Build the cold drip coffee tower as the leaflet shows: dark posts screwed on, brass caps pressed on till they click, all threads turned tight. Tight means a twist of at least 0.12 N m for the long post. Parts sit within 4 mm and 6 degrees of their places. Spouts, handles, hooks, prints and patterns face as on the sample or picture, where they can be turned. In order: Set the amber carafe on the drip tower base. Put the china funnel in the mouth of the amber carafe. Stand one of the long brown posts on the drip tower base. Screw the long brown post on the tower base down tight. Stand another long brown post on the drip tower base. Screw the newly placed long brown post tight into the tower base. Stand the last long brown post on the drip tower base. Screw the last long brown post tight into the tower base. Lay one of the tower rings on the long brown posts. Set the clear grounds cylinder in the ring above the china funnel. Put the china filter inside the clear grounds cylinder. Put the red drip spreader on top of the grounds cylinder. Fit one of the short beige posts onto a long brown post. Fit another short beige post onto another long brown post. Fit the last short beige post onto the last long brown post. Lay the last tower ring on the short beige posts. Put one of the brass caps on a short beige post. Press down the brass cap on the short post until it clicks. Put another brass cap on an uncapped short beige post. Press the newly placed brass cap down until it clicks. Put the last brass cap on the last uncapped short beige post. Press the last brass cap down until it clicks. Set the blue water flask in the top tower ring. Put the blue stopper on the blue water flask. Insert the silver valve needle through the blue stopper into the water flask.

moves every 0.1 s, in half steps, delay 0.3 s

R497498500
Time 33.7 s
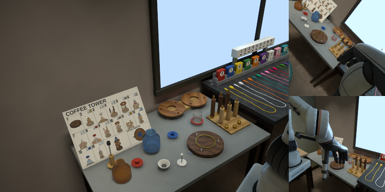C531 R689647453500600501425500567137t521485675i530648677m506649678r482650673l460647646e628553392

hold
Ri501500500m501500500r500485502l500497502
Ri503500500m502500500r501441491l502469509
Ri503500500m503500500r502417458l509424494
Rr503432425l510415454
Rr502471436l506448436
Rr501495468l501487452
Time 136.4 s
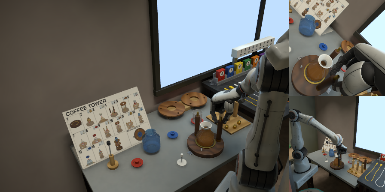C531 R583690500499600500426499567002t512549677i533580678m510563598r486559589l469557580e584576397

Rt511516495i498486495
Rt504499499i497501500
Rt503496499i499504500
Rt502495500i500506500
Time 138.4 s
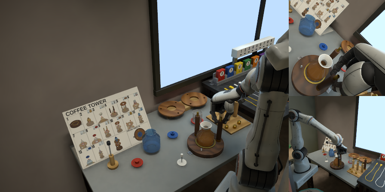C531 R583690500499600500426499567004t512548677i532582678m510563598r486559589l469557580e584576397

Rt509517495i499485495
Rt502498500i498503500
Rt501495500i500506500
Rt499495500i501505500
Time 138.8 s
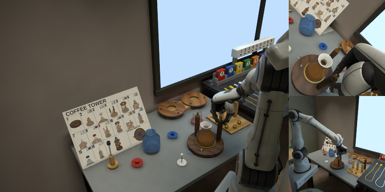C531 R584691500499600500426499567008t521544677i523583678m510563598r486559589l469557580e584576397

Rt494498500i507502500
Rt487503500i513498500
Rt484508500i514493500
Rt489509500i510492500
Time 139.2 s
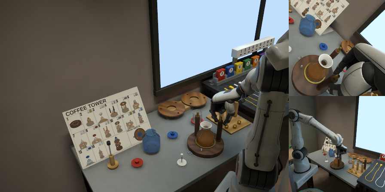C531 R583691500499600500426499567015t521540677i523588678m510563598r486559589l469557580e584576397

Rt498510499i502491499
Rt507513499i495487497
Rt511514498i492485495
Rt513508499i494488496
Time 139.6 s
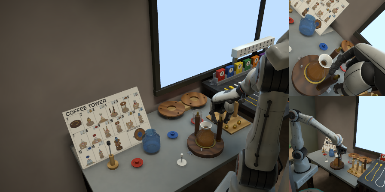C531 R583691500499600500426499567003t504547677i540580678m510563598r486559589l469557580e584576397

hold
Rt513508498i494488495
Rt513509497i493488494
Rt514510497i493488494
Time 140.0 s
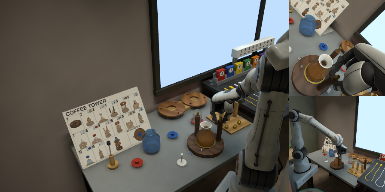C531 R583690500499600500426499567000t508551677i537579678m510563598r486559589l469557580e584576397

Rt513512496i493487494
Rt513513495i494486494
Rt512515495i495485494
Rt511516495i498485495
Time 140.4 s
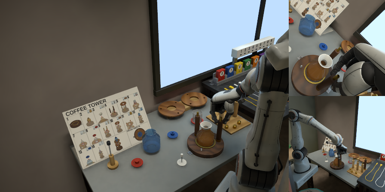C531 R583691500499600500426499567004t513547677i531582678m510563598r486559589l469557580e584576397

Rt504499500i498502500
Rt503496500i500505500
Rt501495500i500506500
R497500497t496497500i504504500
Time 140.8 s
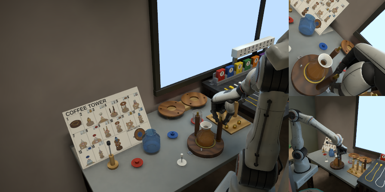C531 R584691500499600500426499567007t520544677i522583678m510563598r486559589l469557580e584576397

Rt489501500i510500500
Rt485506500i515494500
Rt486509500i513492500
Rt494509499i505491499
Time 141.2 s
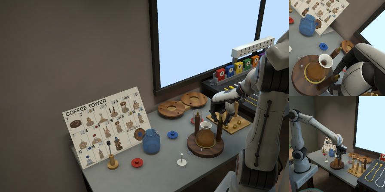C531 R583691500499600500426499567015t519540677i525588678m510563598r486559589l469557580e584576397

Rt504512499i497489498
Rt511514498i493485496
Rt513509499i493487496
Rt513508499i494488496
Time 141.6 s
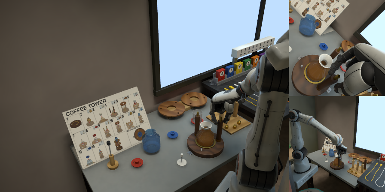C531 R583691500499600500426499567001t504549676i539579677m510563598r486559589l469557580e584576397

hold
Rt513509498i494488495
Rt513510497i493488494
Rt514511496i493487494
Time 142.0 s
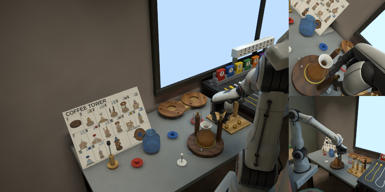C531 R583690500499600500426499567000t509550677i536579679m510563598r486559589l469557580e584576397

Rt514513495i494486494
Ri495486494
Rt511516495i496485494
Rt504500500i496501500
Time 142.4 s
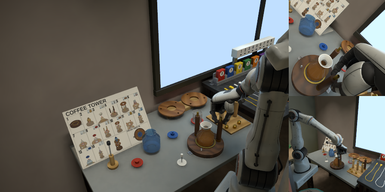C531 R583691500499600500426499567006t515546677i530582678m510563598r486559589l469557580e584576397

Rt502497500i499504500
Rt501496500i500506500
Rt499497500i502504500
Rt492500500i508501500
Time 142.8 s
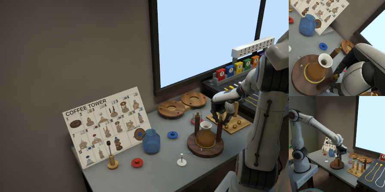C531 R584691500499600500426499567010t521543677i522584678m510563598r486559589l469557580e584576397

Rt486504500i514496500
Rt484508500i514493500
Rt491509499i509492499
Rt500510499i500490498
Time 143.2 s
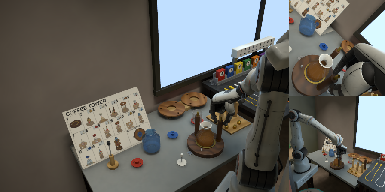C531 R583691500499600500426499567014t516540677i528588678m510563598r486559589l469557580e584576397

Rt509513498i494486496
Rt512514498i492485495
Rt513508499i494488496
Ri494489496
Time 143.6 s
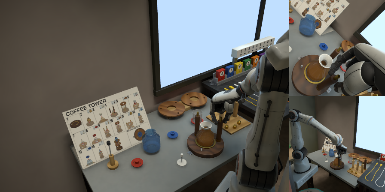C531 R583691500499600500426499567000t506551676i539578677m510563598r486559589l469557580e584576397

Rt513508498i494488495
Rt513510497i493488494
Rt513510496i493487494
Rt514512496i494487494
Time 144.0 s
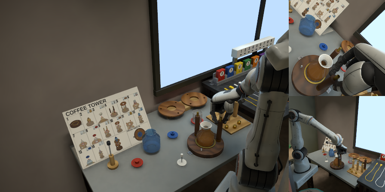C531 R583691500499600500426499567000t509550677i535579678m510563598r486559589l469557580e584576397

Ri495486495
Rt512515495
Ri498485495
Rt504498500i498502500
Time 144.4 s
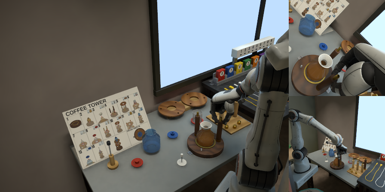C531 R583691500499600500426499567006t516546677i527582678m510563598r486559589l469557580e584576397

Rt502495500i499505500
Rt501495500i501506500
Rt495498500i505503500
Rt488502500i511499500
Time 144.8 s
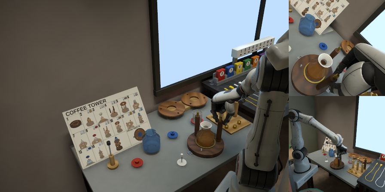C531 R584691500499600500426499567010t521543677i522584678m510563598r486559589l469557580e584576397

Rt484507500i515494500
Rt487508500i512492500
Rt496510499i504491499
Rt506512499i496488497
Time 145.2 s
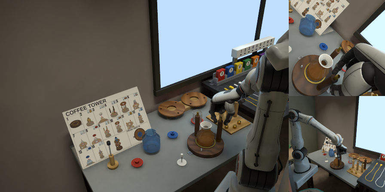C531 R583691500499600500426499567013t512541677i531587678m510563598r486559589l469557580e584576397

Rt512515498i493485495
Rt513508499i493488496
hold
Rt513508498i494488495
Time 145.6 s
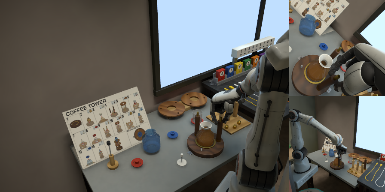C531 R583691500499600500426499567000t506552676i538578678m510563598r486559589l469557580e584576397

Rt513510498i494488495
Rt513511496i493487494
Rt513512496i493487494
Rt513514495i494486494
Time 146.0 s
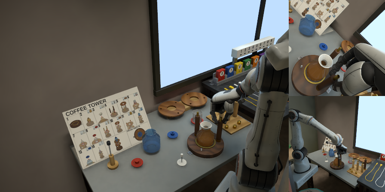C531 R583691500499600500426499567002t510549677i535580678m510563598r486559589l469557580e584576397

Rt512515495i496486494
Rt511516495i498485495
Rt503499500i497501500
Rt502497500i499504500
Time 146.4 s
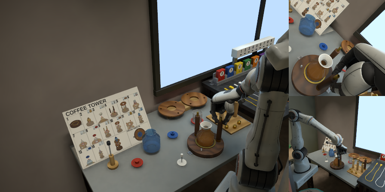C531 R584691500499600500426499567007t517545677i526583678m510563598r486559589l469557580e584576397

Rt501495500i500505500
Rt497497500i503504500
Rt490500500i509501500
Rt485505500i514496500
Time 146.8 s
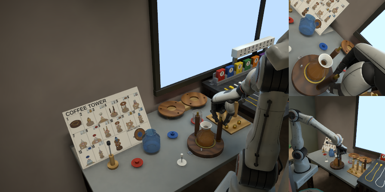C531 R584691500499600500426499567012t521541677i522585678m510563598r486559589l469557580e584576397

Rt485509500i514492500
R500500500t493509499i508491499
Rt502511499i499489498
Rt510514498i493486496
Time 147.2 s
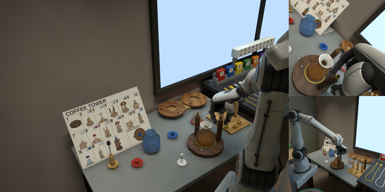C531 R583691500499600500426499567011t509542677i535585678m510563598r486559589l469557580e584576397

Rt512514498i492485495
Rt513508499i494488496
Ri494489496
Rt513508498i493488495
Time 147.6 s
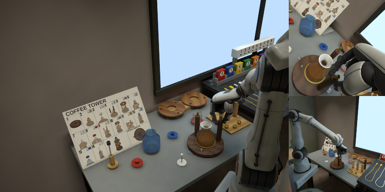C531 R583691500499600500426499567000t507552676i538578678m510563598r486559589l469557580e584576397

Rt514510497i493488494
Rt513510496i493487494
Rt513512496i494487494
Rt512514495i495486494
